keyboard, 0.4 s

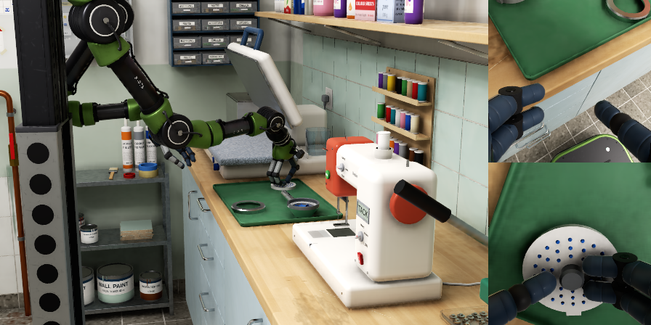R 126 605 2201, 0 100 0, -68 0 -73, 20, tips 0 -19 129, 12 18 130, -12 18 131. L -195 523 2181, 65 71 -28, -40 0 -92, 44, tips 0 31 146, 12 -30 147, -12 -30 147. Base. Camera 621, 0 23 97, 100 1 0

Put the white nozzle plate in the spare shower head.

R> x9 thumb 0 4 0 index 0 -6 -1 middle 0 -5 0
